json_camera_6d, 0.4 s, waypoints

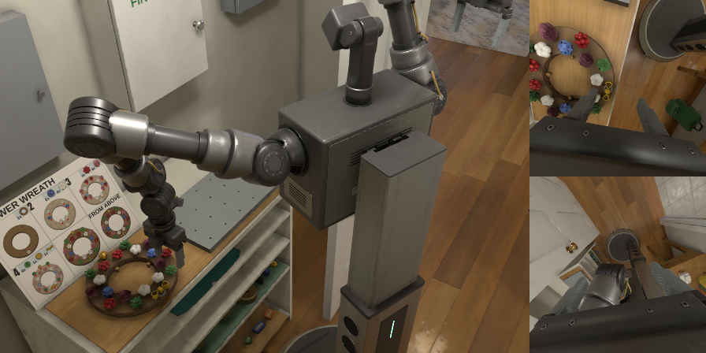R 541 -365 1321, -7 81 58, 61 50 -62, 110. L -260 220 1406, 2 78 62, 82 34 -46, 70. Base. Camera 2031, -3 -79 -62
{"right": {"position": [0.541, -0.365, 1.321], "rotation": [0.791, -0.310, 0.528, 0.608, 0.498, -0.619], "gripper": 0.110}, "left": {"position": [-0.260, 0.220, 1.406], "rotation": [0.567, -0.521, 0.638, 0.824, 0.338, -0.455], "gripper": 0.070}, "base": [0.000, 0.000, 0.000]}

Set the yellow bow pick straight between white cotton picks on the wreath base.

{"right": {"position": [0.540, -0.366, 1.322], "rotation": [0.791, -0.310, 0.528, 0.608, 0.497, -0.619], "gripper": 0.110}, "left": {"position": [-0.253, 0.209, 1.402], "rotation": [0.566, -0.521, 0.639, 0.824, 0.326, -0.464], "gripper": 0.070}, "base": [0.000, 0.000, 0.000]}
